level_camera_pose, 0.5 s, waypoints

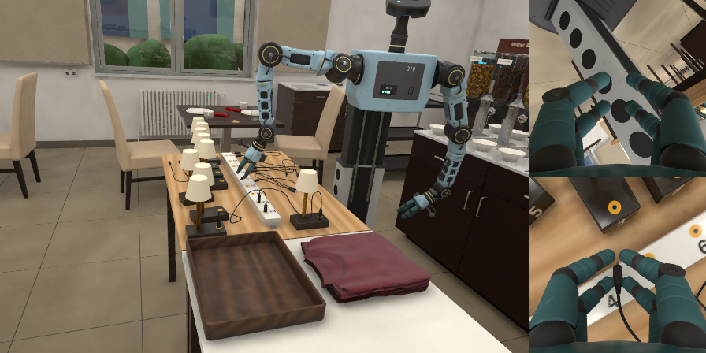R -56 582 1558, -43 90 11, 22 -2 97, 4, tips 18 -10 131, 19 10 131, -19 12 132, -19 -12 132. L 741 798 1699, -77 63 -1, -43 -53 -73, 17, tips 19 17 131, 19 -17 131, -19 -16 131, -19 17 131. Base. Camera 1465, 2 36 93, 100 -7 0
R486645639457590511522498597004t500500500i500500500m500500500r500500500 L685699675423563499457447427017t500500500i500500500m500500500r500500500 B500500500

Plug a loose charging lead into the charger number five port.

R482641640497600504538498592004m500484493r500517493 L685699675423563499457447427018t500500499i500499499
